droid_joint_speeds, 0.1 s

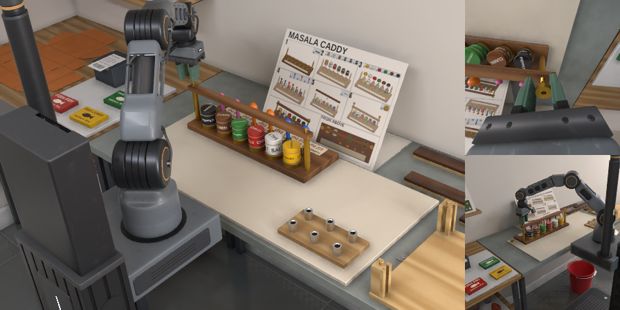R joints -37 37 76 0 67 -159, 492 327 193, 0 0 -100, -29 96 0, 27. Torso joints 504. Base. Camera -656 -1101 1096, 56 62 -55, 70 -71 -9

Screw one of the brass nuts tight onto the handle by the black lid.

[-0.01, 0.04, 0.04, 0.00, -0.08, 0.01, 1.00, 0.000, 0.000, 0.000, 0.00]
